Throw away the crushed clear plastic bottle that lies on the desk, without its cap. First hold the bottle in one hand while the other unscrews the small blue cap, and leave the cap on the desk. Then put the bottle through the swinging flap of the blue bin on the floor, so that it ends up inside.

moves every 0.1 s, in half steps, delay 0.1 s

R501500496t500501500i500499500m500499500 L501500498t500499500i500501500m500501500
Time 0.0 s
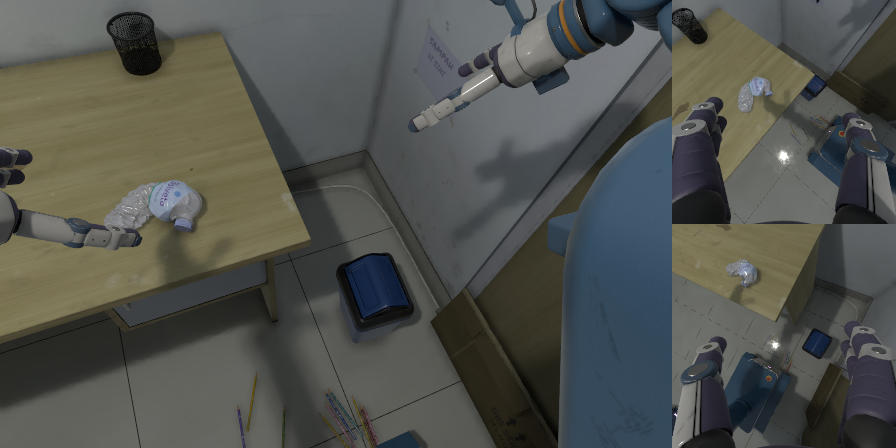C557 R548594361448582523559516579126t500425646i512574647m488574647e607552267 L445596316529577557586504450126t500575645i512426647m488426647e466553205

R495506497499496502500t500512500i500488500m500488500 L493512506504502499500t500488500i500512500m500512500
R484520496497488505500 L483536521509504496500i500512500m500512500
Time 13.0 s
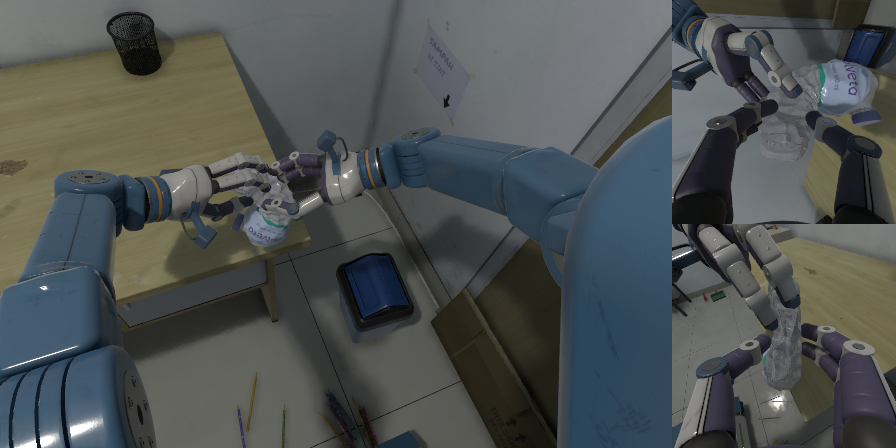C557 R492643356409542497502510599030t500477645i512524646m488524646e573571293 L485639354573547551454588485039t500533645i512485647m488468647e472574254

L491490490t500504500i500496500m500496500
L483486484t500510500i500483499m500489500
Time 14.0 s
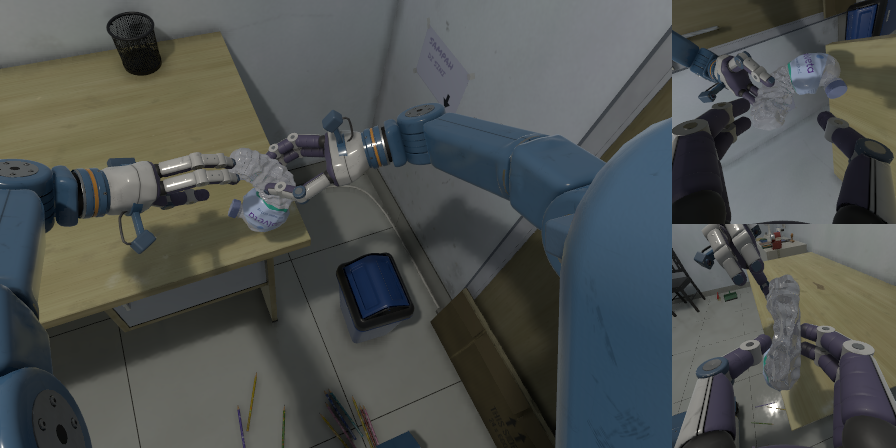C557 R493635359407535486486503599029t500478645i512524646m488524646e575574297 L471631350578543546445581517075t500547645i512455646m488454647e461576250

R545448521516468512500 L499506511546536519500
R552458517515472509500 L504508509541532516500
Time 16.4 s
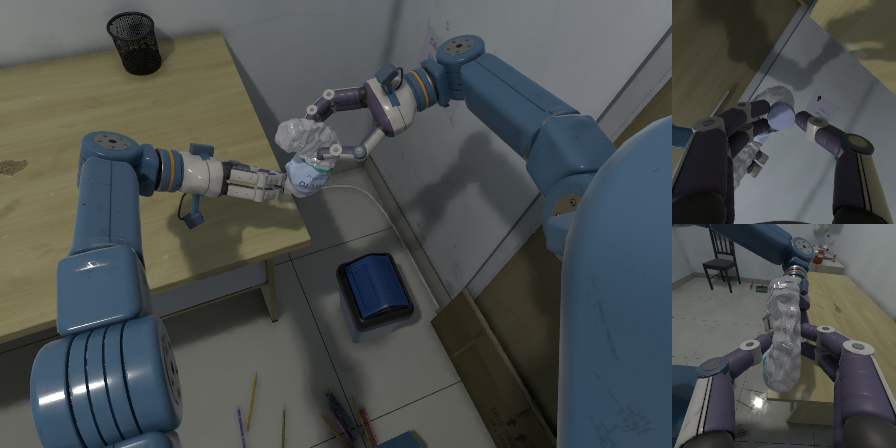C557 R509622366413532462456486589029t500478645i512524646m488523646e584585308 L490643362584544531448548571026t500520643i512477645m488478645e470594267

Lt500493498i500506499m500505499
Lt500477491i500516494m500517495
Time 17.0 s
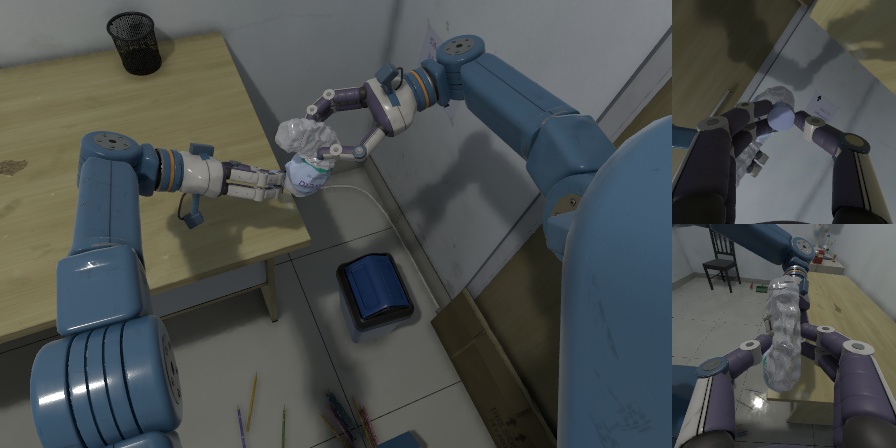C557 R509622366413532462456486589029t500478645i512524646m488523646e584585308 L490643362584544531448549571021t500519644i512480645m488481645e470594267

L504500491477488492500t500481492i500517494m500515495
L504498491465480486500
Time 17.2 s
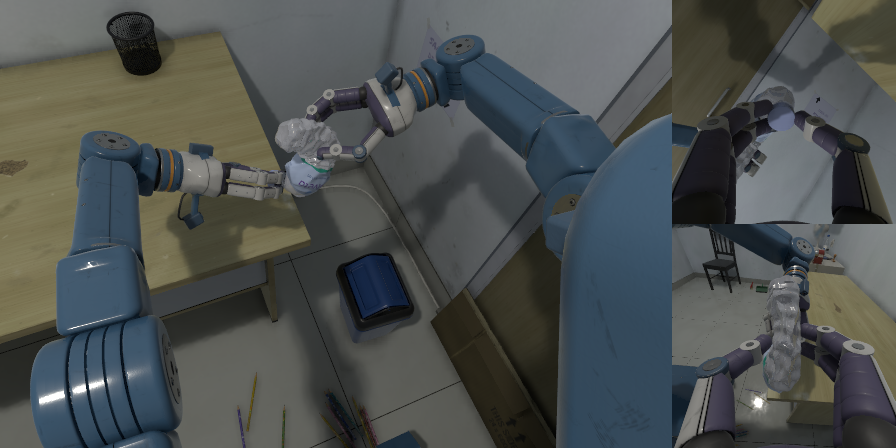C557 R509622366413532462456486589029t500478645i512524646m488523646e584585308 L490643362584544531448553567021t500519644i512480646m488480646e470595267

L504498491456476483500t500478490i500518493m500517493
L504498491445470479500t500476488i500519492m500520492
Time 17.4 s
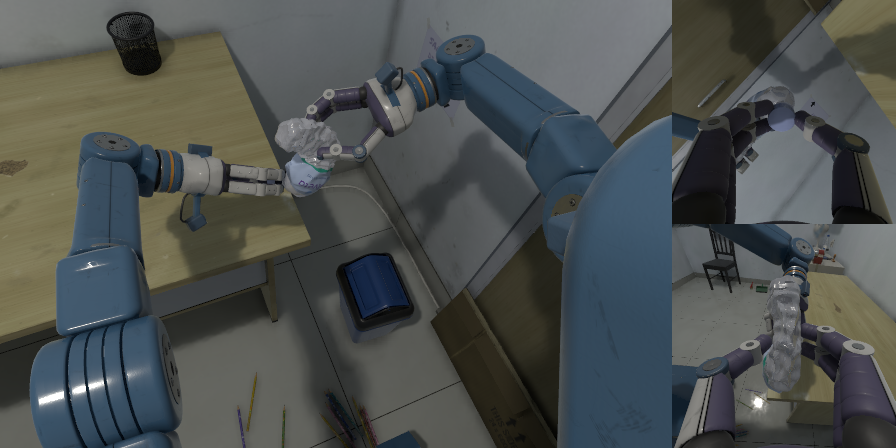C557 R509622366413532462456486589029t500478645i512524646m488523646e584585308 L490643362584544531446564555021t500519644i512481646m488480646e470594267

Rt500508497i500491497 L504500491438468477500t500473486i500521491m500522491
L504498493457478485500
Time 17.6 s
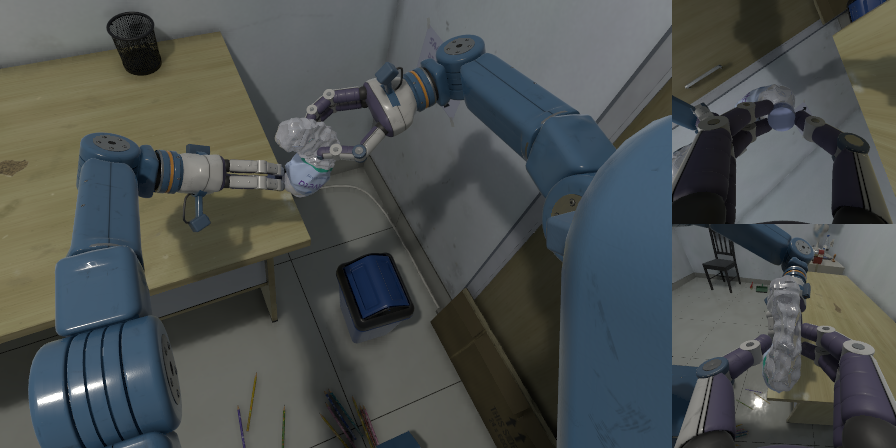C557 R509622366413532462456486589029t500478645i512524646m488524646e584585308 L490643362584544531447577535021t500519644i512481645m488480645e470594267

L504498493
L506498490498498499500
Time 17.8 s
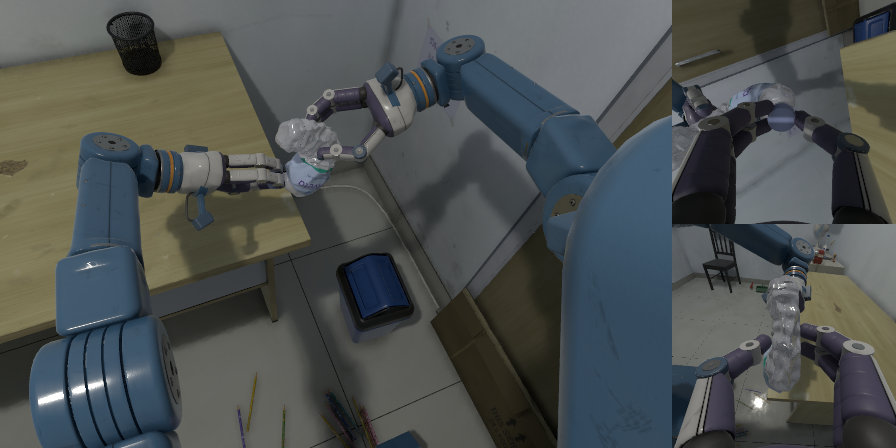C557 R509622366413532462456486589029t500477645i512523646m488523646e584585308 L490643362584544531449583521020t500518644i512481645m488480645e470594267

L506498490
Lt500479490i500517494m500518493
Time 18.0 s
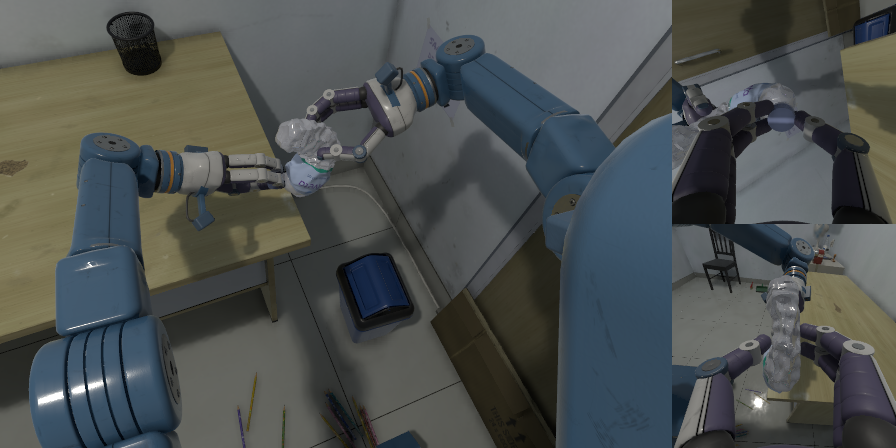C557 R509622366413532462456486589029t500477645i512523646m488523646e584585308 L490643362584544531449584520020t500518644i512481645m488480645e470594267

L504498493496498499500t500482493i500514496m500515495
R502498491505502503500 L504498493473484491500
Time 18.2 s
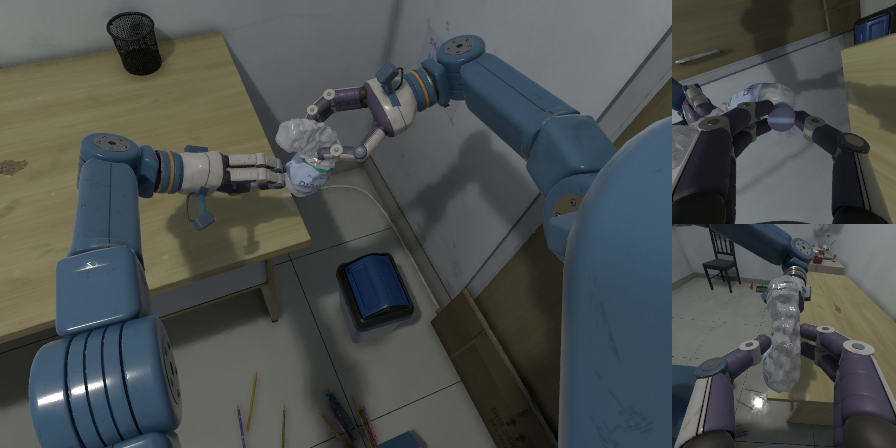C557 R509622366413532462456486589029t500477645i512523646m488523646e584585308 L490643362584544531449584520021t500519644i512481645m488480645e470594267

R505498486509504504500 L504498491443470480500i500514495
R507498480514508505500 L505496488420458471500
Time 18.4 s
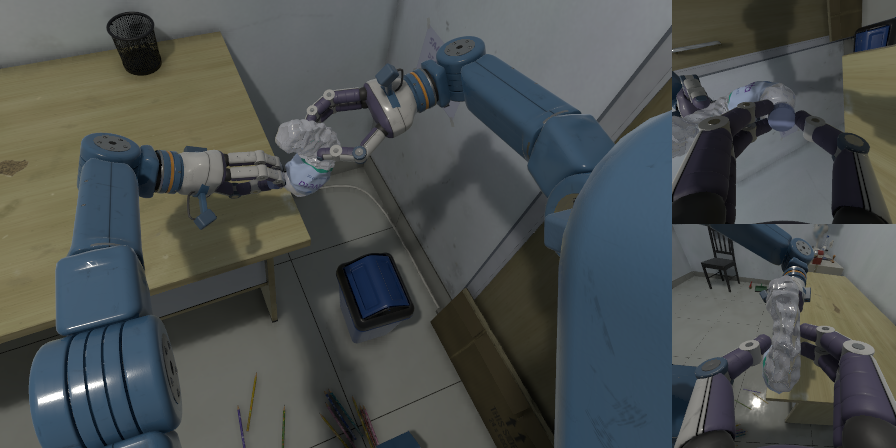C557 R509623366413532464457484589029t500477645i512523646m488523646e584585308 L490643362584544531452588505021t500519644i512481646m488481645e470594267

R506500478516510506500 L505498488408452466500
R507502473521512509500 L504496491402448464500
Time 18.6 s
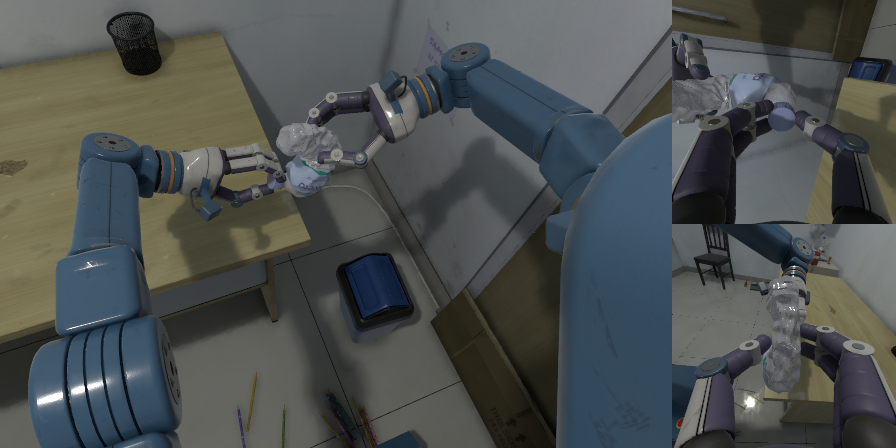C557 R510623364411532468460479589029t500477645i512523646m488523646e586581306 L490643361584544531464589472021t500519644i512481646m488481645e470594266

R507504471523512508500 L504498493401448462500t500478490i500516494m500517494
R507506471523512508500 L504496493399446463500t500475488i500518493m500520492
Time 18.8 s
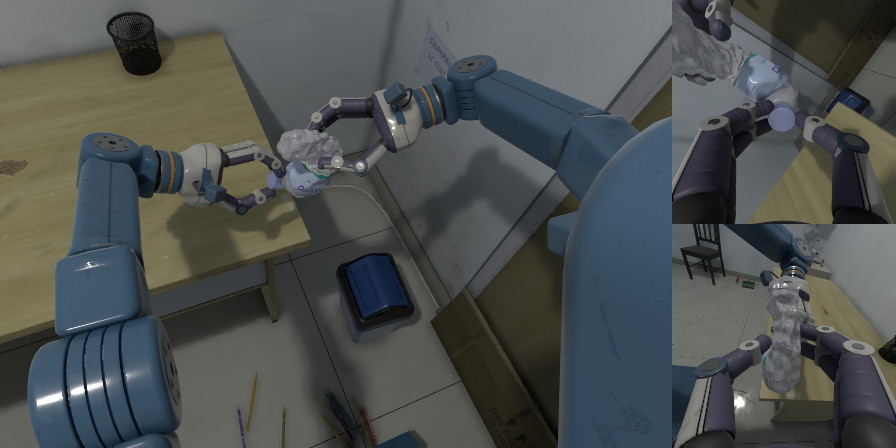C557 R510623362409531474465471589029t500477645i512523646m488523646e588576302 L490643361584544531483576437021t500519644i512481645m488481646e470593266

R507506471523512508500 L506496490401446462500t500473486i500520492m500522491
R507508471525512508500 L504496493399446463500
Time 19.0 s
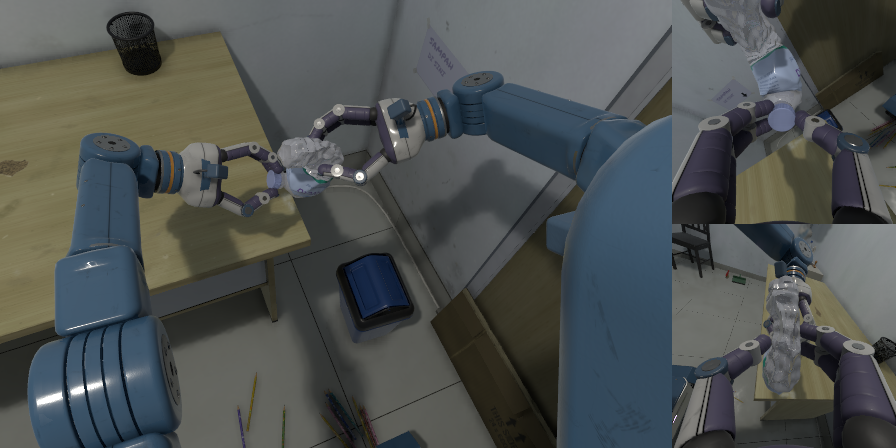C557 R510624360407531481469463588029t500477645i512523646m488523646e591572298 L490642361584544531505550414021t500519644i512481645m488480646e470594266

R505508472525514508500 L504496493399448463500
R503510472523512508500 L504496493402448464500
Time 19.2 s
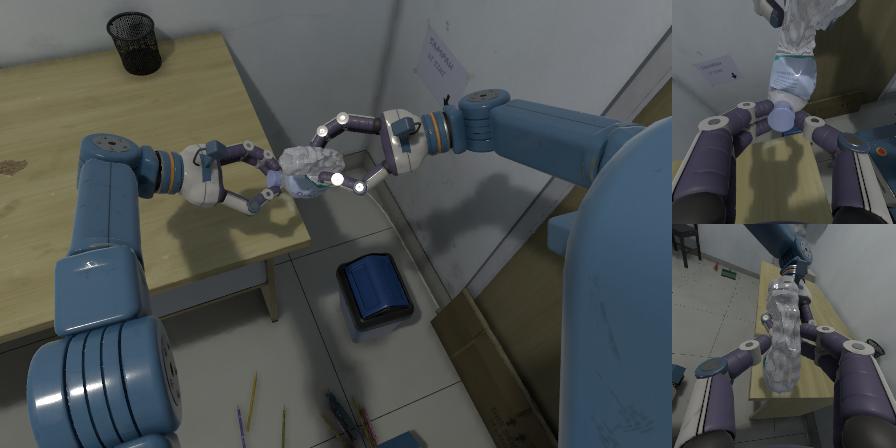C557 R511625357405529488475454585029t500477645i512523646m488523646e594568295 L491642361584544531527515405020t500518644i512481645m488480646e470593266

R503510472523512508500 L504496493402448464500
R503512472523512508500 L505496495402448464500
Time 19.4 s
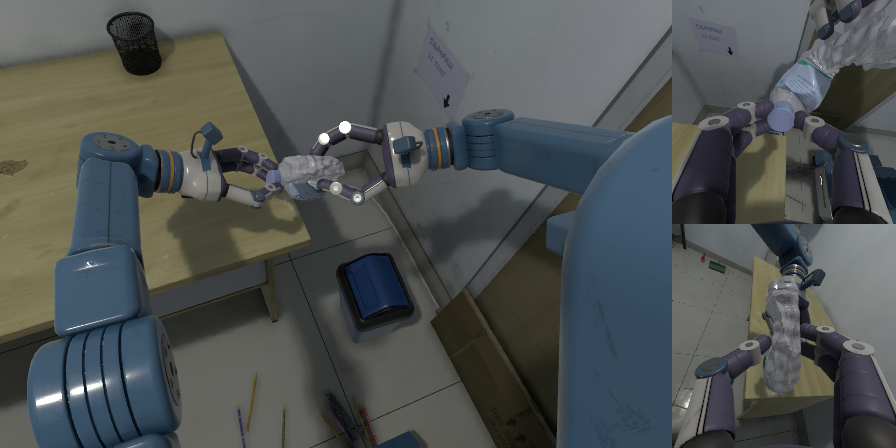C557 R511626355404527494480446582029t500477645i512523646m488523646e596566292 L491642361584544531544478413020t500518644i512481646m488480646e470593266

R504512474523512508500 L503498495399448463500
R502514475523512508500 L502498493402448464500
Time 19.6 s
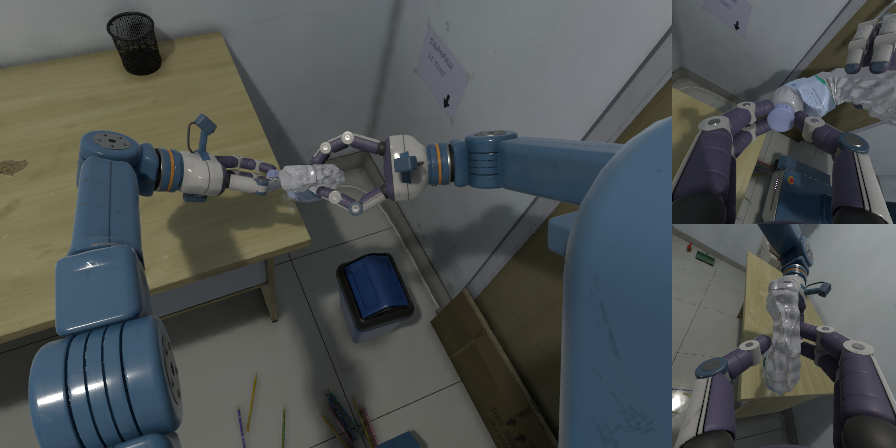C557 R511627352403524501486439578029t500477645i512523646m488523646e597564290 L491642362584544531553444436020t500518643i512481646m488480646e470594266

R500514475523512508500 L502498493402448464500
R500514475523512508500 L502498493402446464500t500475488i500521491m500524490
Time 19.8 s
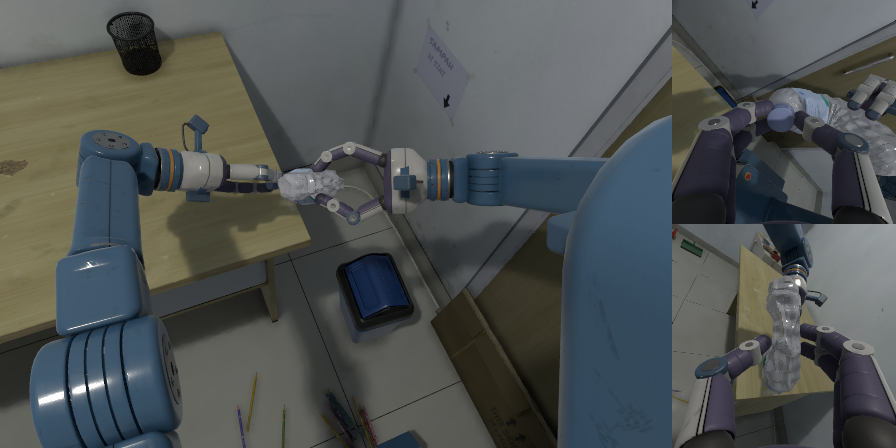C557 R511629350402521507491433573029t500477645i512523646m488523646e598562288 L490642362584544530552420471020t500518643i512481646m488480646e470594267

R500516477523512508500 L502498493402448464500
R498518478525512508500 L502498493402448464500
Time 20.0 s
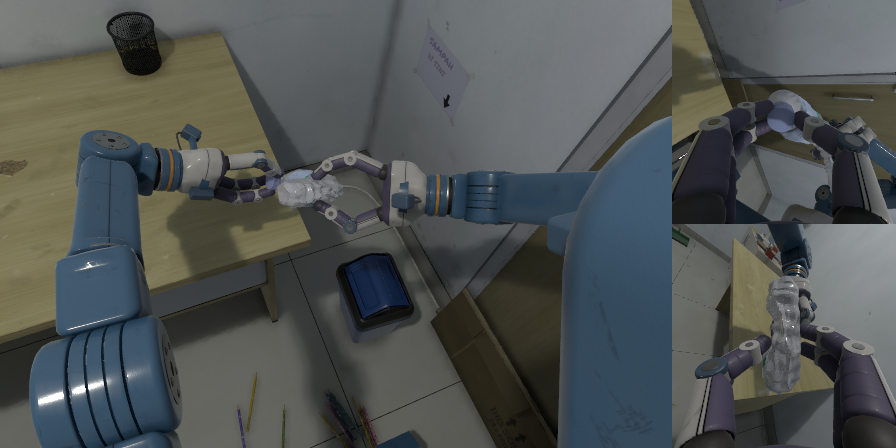C557 R511631348402517513496427568029t500477645i512523646m488523646e597562287 L490642362584544531543410509020t500518643i512481646m488480646e470594267

R496520478525512508500 L502500493399446463500
R497520480523510508500 L502500491402448464500
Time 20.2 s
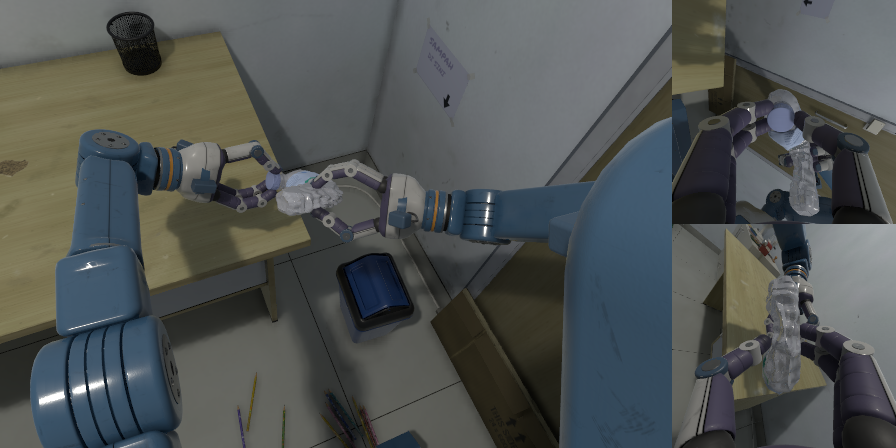C557 R511633347403513519501421561029t500477645i512523646m488523646e595561287 L490642362584544531527416547020t500518644i512481646m488480646e470595267

R497520480523512508500 L502498491399446463500
R495520483523512510500 L504500493399446463500
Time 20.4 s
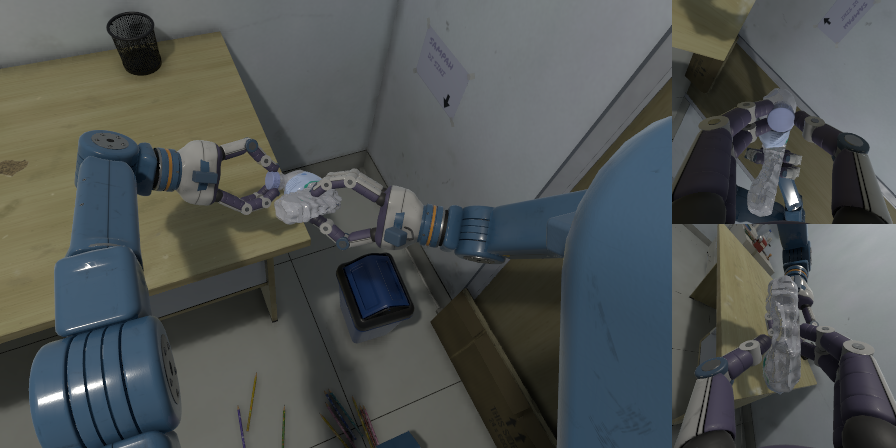C557 R510635345403508523506416555029t500477645i512523646m488523646e593562287 L490642362584544531505436577020t500518644i512481646m488480646e470595267

R493520483523512508500 L504500491402448464500
R494518487520510507500 L504500491415456469500
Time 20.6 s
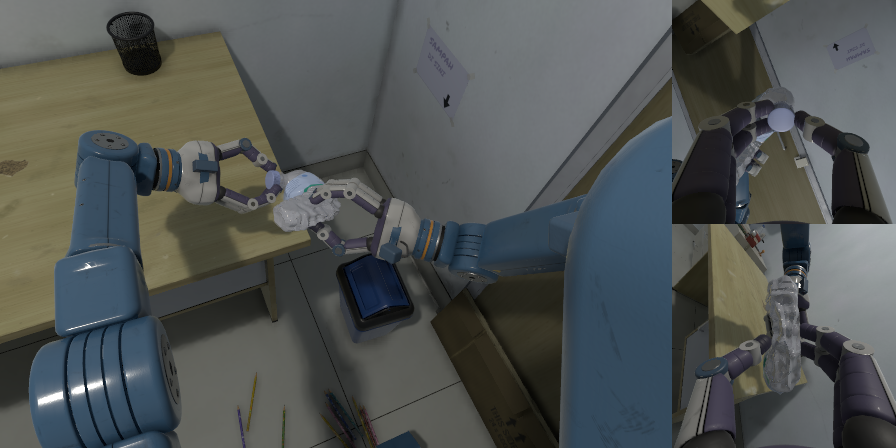C557 R510637343404503529511412547029t500477645i512523646m488523646e588563288 L490642362584544531482468593020t500518644i512481646m488480646e469595267

R495514489516508506500 L503498489433464474500
R498506492509504504500 L501496489461478485500
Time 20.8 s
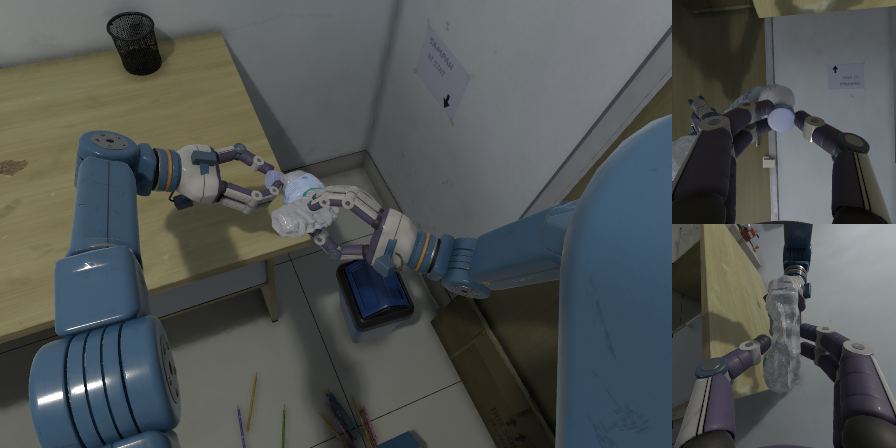C557 R509639342405499532515410540029t500477645i512523646m488523646e583565289 L490643362584544531467498594020t500518644i512481646m488480646e469595267

R499500496 L497494488
L492492486
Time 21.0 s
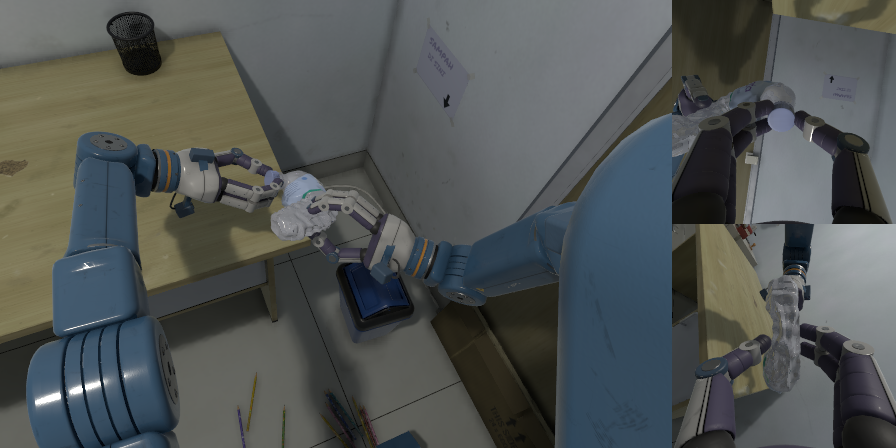C557 R509639342406497534516409537029t500477645i512523646m488523646e580566289 L489642362584544531461511591020t500518644i512481646m488480646e469594267

L488490485
L490492486
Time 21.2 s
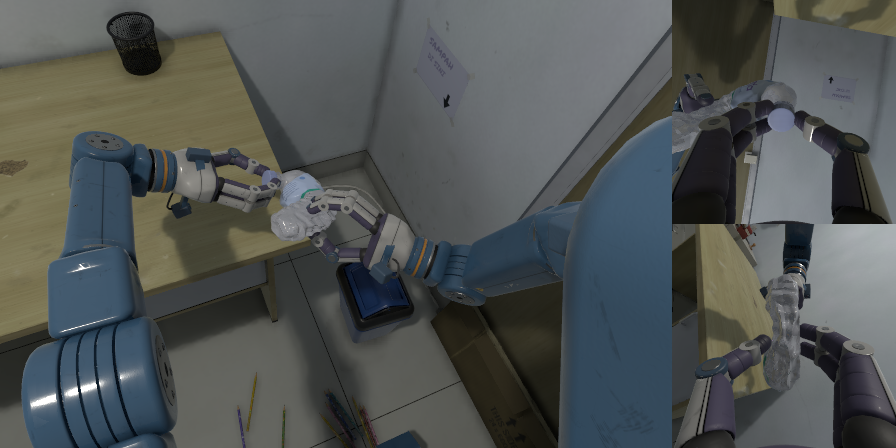C557 R509639342406497533516409538029t500477645i512523646m488523646e579566289 L488642361584544531460511591020t500518644i512481646m488480646e469594266

hold
hold
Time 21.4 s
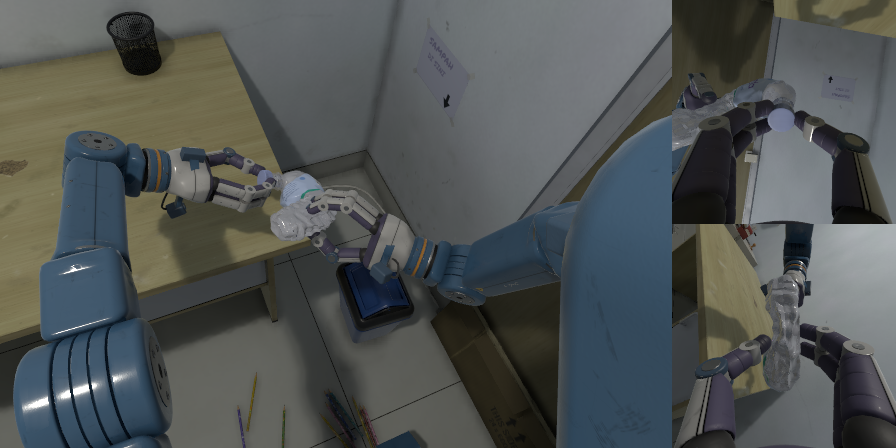C557 R509639342406497533516409538029t500477645i512523646m488523646e579566289 L487641361584544531460510591020t500518644i512481646m488480646e468594266

hold
hold
L483488484
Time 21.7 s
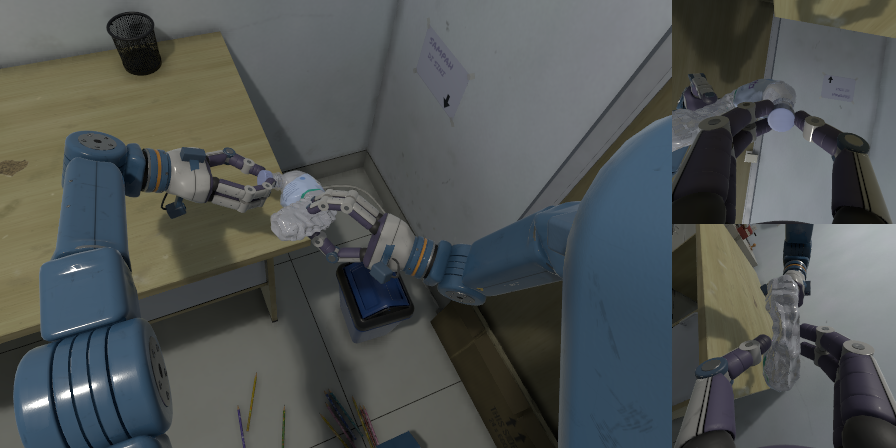C557 R509639342406497533516409538029t500477645i512523646m488523646e579566289 L487641361584544531461510591020t500518644i512481646m488480646e468594266

L460480475503502503500
L447492473507506517500
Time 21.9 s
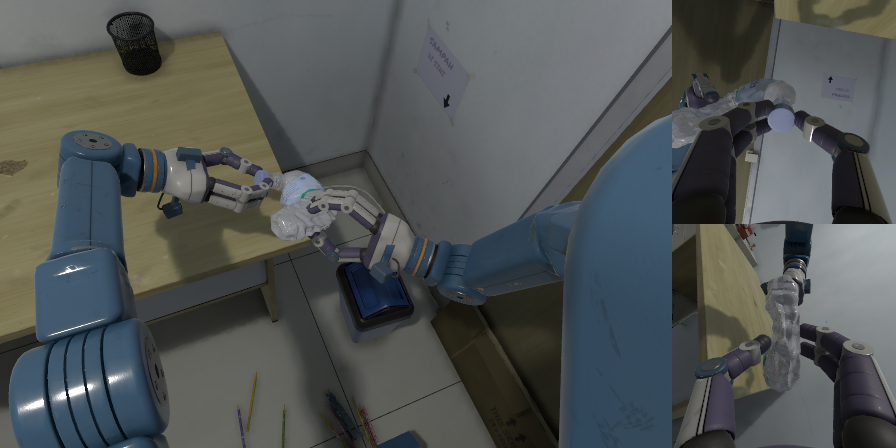C557 R509639342406497533516409538029t500477645i512523646m488523646e579566289 L484640360584544531461510591020t500518644i512481646m488480646e467593265

R501500498498500501500 L450516474508512531500
R509512512490504503500 L461538477514520544500
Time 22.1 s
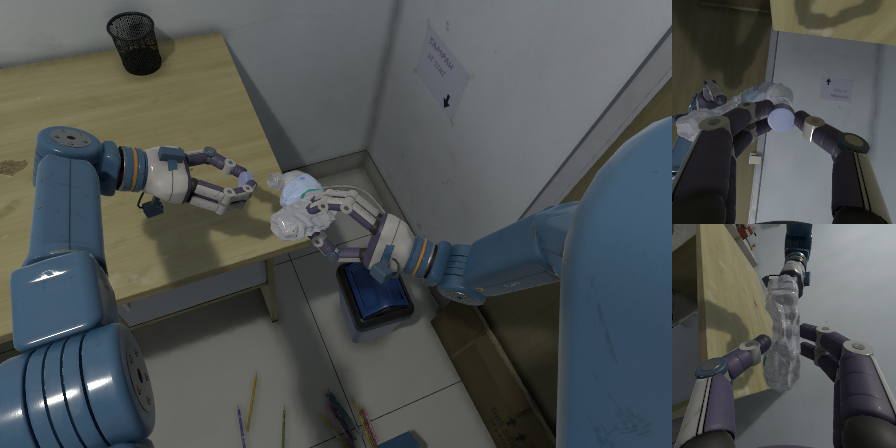C557 R509639342406497533516409538029t500477645i512523646m488523646e579566289 L478640358582549530463505593020t500518644i512481646m488480646e464593264

R517524526482506503500 L470554481516524554500
R522534538474508503500 L476558486517528556500
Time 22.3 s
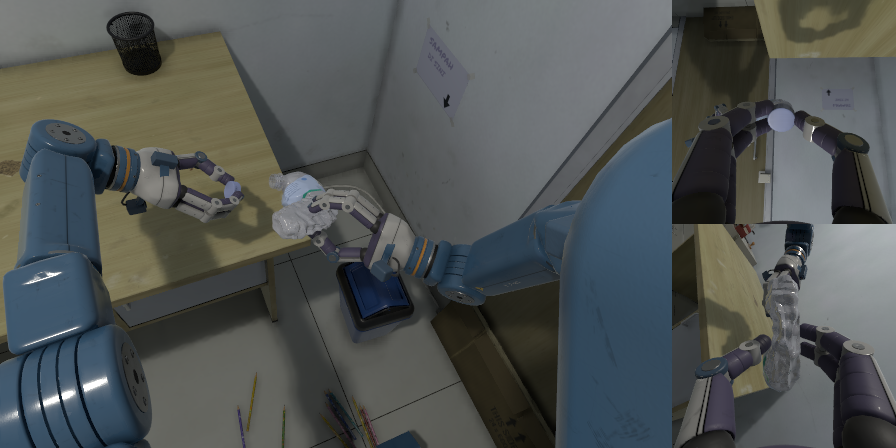C557 R510641344406498535518411542029t500477645i512523646m488523646e580567290 L474645356575561527470495595020t500518644i512481646m488480646e464594264

R528542542469510502500 L474554486517532556500
R533550547466512503500 L469548485517534556500
